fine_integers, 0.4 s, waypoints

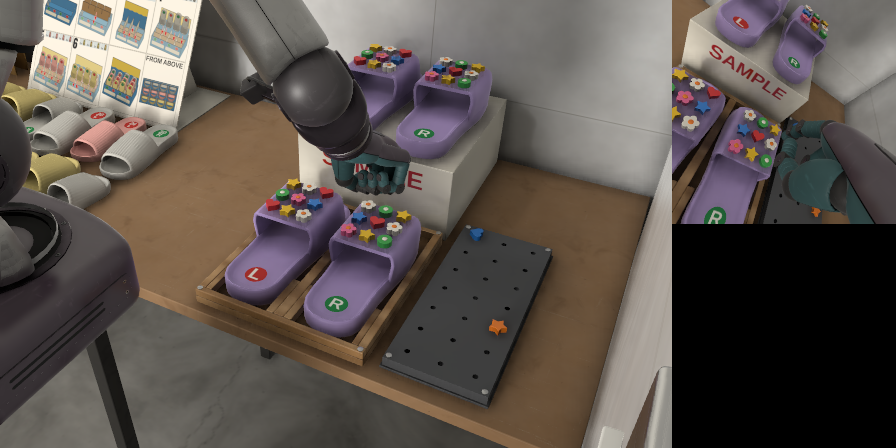R 400 -217 165, -3 0 -100, 99 -14 -3, 0, tips 33 78 94, 29 110 122, 6 40 64, -10 38 58, -22 37 55. Base. Camera -233 -516 656, 71 37 -59, 46 -89 0
39970,-21674,16489,-23543,-20506,349,0,3251,7787,9407,2905,10980,12160,562,3985,6398,-968,3757,5829,-2214,3750,5456,0,0,0

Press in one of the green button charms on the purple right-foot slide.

39752,-24273,9889,-21978,-21904,587,0,3259,7758,9500,2909,10974,12164,566,3949,6404,-971,3762,5821,-2184,3765,5492,7,16,3
